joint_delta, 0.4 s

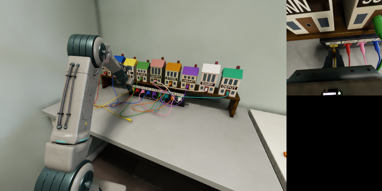R joints -2 27 6 92 -30 29 42, 719 25 65, 58 -14 -80, -24 -97 0, 10. Torso joints 310. Base. Camera -112 -253 430, 88 19 -43, 21 -98 1

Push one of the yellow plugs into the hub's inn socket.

R516527517462484509503490 B500500500
